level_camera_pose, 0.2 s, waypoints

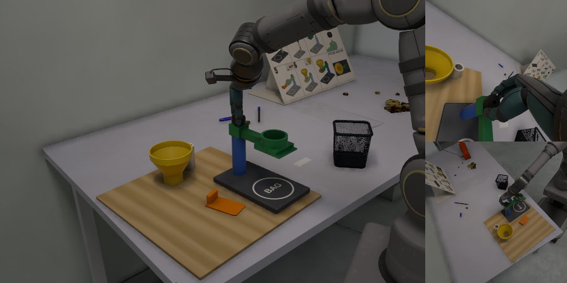R 42 360 890, -1 100 -3, -6 3 100, 26, tips 13 20 105, 18 59 105, 3 59 106. Base. Camera 532, -2 43 90, 100 5 0
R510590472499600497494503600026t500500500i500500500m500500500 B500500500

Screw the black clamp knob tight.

R511590473500600500558500582011t501508499i500495499m500496499
